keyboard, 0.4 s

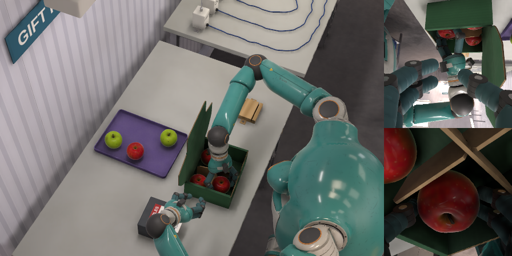R 168 1705 1007, 12 96 -25, 87 2 49, 58, tips 0 -38 145, 12 39 146, -12 37 146. L 60 1537 852, 45 57 68, -83 -1 56, 22, tips 0 20 145, 12 -19 147, -12 -19 147. Base. Camera 1763, 3 80 60, 100 -4 0

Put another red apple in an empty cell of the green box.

R> f7 s2 i2 e1 j2 z2 thumb 0 -11 1 index 0 9 1 middle 0 9 1
